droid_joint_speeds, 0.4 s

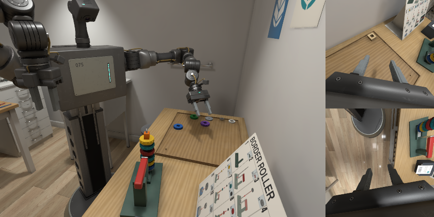R joints 150 40 -118 136 -67 40 -130, 360 -260 1153, 0 0 -100, 74 67 0, 45. L joints 100 76 -107 126 -39 -20 -73, 535 367 995, 67 -28 -69, -39 -92 0, 57. Torso joints 727. Camera 992 -359 1377, -66 63 -40, 69 73 1

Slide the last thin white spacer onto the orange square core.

[0.00, 0.00, 0.00, 0.00, 0.00, 0.00, 0.00, 0.59, -0.21, 0.31, 0.01, -0.57, 0.26, 0.63, -0.69, 0.50, 0.000]
